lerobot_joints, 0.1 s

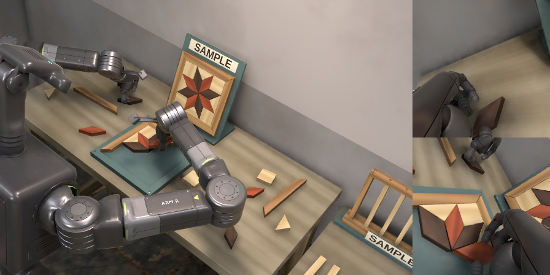R joints 102 39 -87 109 -105 60 -150, 517 -49 43, -1 1 -100, 71 70 0, 18, tips 17 24 107, 18 68 108, 6 45 62, -10 43 55, -22 41 51. L joints 104 40 -93 94 56 -80 82, 628 203 24, 1 -3 -100, -92 -38 0, 24, tips 16 -20 107, 16 -74 108, 6 -44 74, -10 -40 66, -22 -39 60. Torso joints 166. Base. Camera -311 -770 1074, 62 41 -67, 63 -77 10
{"right_j1.pos": 101.6, "right_j2.pos": 38.9, "right_j3.pos": -86.6, "right_j4.pos": 108.9, "right_j5.pos": -104.7, "right_j6.pos": 59.9, "right_j7.pos": -150.3, "right_grip.pos": 18, "right_thumb_x.pos": 17.4, "right_thumb_y.pos": 24.0, "right_thumb_z.pos": 107.1, "right_index_x.pos": 17.9, "right_index_y.pos": 67.8, "right_index_z.pos": 108.2, "right_middle_x.pos": 6.1, "right_middle_y.pos": 45.4, "right_middle_z.pos": 62.4, "right_ring_x.pos": -9.8, "right_ring_y.pos": 43.5, "right_ring_z.pos": 55.4, "right_little_x.pos": -22.0, "right_little_y.pos": 41.5, "right_little_z.pos": 50.9, "left_j1.pos": 103.6, "left_j2.pos": 39.6, "left_j3.pos": -93.0, "left_j4.pos": 94.1, "left_j5.pos": 55.9, "left_j6.pos": -79.6, "left_j7.pos": 81.5, "left_grip.pos": 25, "left_thumb_x.pos": 16.4, "left_thumb_y.pos": -19.6, "left_thumb_z.pos": 106.9, "left_index_x.pos": 16.3, "left_index_y.pos": -74.5, "left_index_z.pos": 107.6, "left_middle_x.pos": 6.4, "left_middle_y.pos": -43.6, "left_middle_z.pos": 74.0, "left_ring_x.pos": -10.0, "left_ring_y.pos": -39.9, "left_ring_z.pos": 65.5, "left_little_x.pos": -21.7, "left_little_y.pos": -38.8, "left_little_z.pos": 59.8, "t1.pos": 165.9, "forward.pos": 0.0, "left.pos": 0.0, "turn_left.pos": 0.0}

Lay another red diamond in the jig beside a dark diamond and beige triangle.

{"right_j1.pos": 100.5, "right_j2.pos": 39.2, "right_j3.pos": -86.4, "right_j4.pos": 108.0, "right_j5.pos": -103.7, "right_j6.pos": 58.8, "right_j7.pos": -150.9, "right_grip.pos": 3, "right_thumb_x.pos": 17.3, "right_thumb_y.pos": 31.5, "right_thumb_z.pos": 104.3, "right_index_x.pos": 19.1, "right_index_y.pos": 59.3, "right_index_z.pos": 104.9, "right_middle_x.pos": 6.1, "right_middle_y.pos": 44.6, "right_middle_z.pos": 63.0, "right_ring_x.pos": -9.9, "right_ring_y.pos": 42.8, "right_ring_z.pos": 55.5, "right_little_x.pos": -21.6, "right_little_y.pos": 41.5, "right_little_z.pos": 50.9, "left_j1.pos": 103.6, "left_j2.pos": 39.6, "left_j3.pos": -93.0, "left_j4.pos": 94.0, "left_j5.pos": 55.9, "left_j6.pos": -79.6, "left_j7.pos": 81.5, "left_grip.pos": 25, "left_thumb_x.pos": 16.4, "left_thumb_y.pos": -19.7, "left_thumb_z.pos": 106.9, "left_index_x.pos": 16.2, "left_index_y.pos": -74.0, "left_index_z.pos": 107.6, "left_middle_x.pos": 6.4, "left_middle_y.pos": -43.5, "left_middle_z.pos": 73.5, "left_ring_x.pos": -10.0, "left_ring_y.pos": -39.7, "left_ring_z.pos": 65.3, "left_little_x.pos": -21.5, "left_little_y.pos": -39.2, "left_little_z.pos": 59.6, "t1.pos": 165.9, "forward.pos": -0.1, "left.pos": 0.0, "turn_left.pos": 0.0}
